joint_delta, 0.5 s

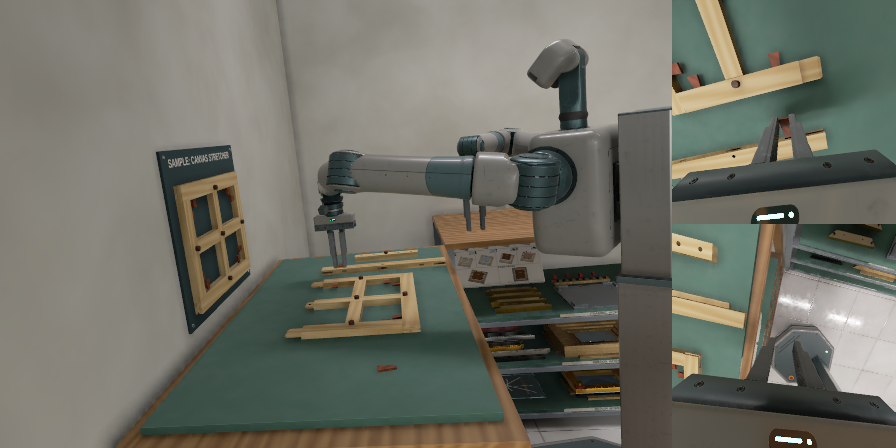R joints 98 39 -87 137 100 -91 148, 412 -149 973, 1 0 -100, -76 -65 -1, 33. L joints 100 22 -110 69 -75 79 -16, 739 166 905, -1 0 -100, 86 50 -1, 19. Torso joints 654. Base. Camera -336 1301 1314, 68 -72 -17, -74 -67 -12

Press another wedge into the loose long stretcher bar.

R500501500500500500500500 L484481502484493488491481 B500500500
